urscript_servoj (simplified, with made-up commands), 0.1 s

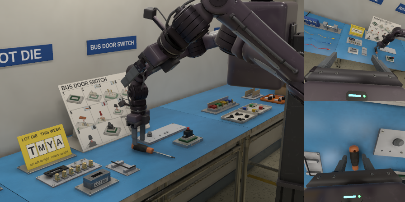R joints 74 -1 -103 54 -70 -6 -31, 511 22 948, 0 0 -100, -6 -100 0, 47. L joints 113 147 -67 132 -83 34 -99, 255 463 1328, 73 -23 -64, -16 -97 16, 110. Torso joints 918. Base. Camera -199 1287 1510, 44 -86 -26, -89 -46 0
right: servoj([1.2872, -0.0134, -1.7973, 0.9481, -1.2245, -0.1009, -0.5394])
right: rq_move(146)
left: servoj([1.9692, 2.5638, -1.1689, 2.3081, -1.4472, 0.5918, -1.7237])
left: rq_move(0)
set_torso([0.918])
set_base([0.000, 0.000, 0.0000])

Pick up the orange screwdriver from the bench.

right: servoj([1.2660, -0.0254, -1.8089, 0.9172, -1.1962, -0.1073, -0.5470])
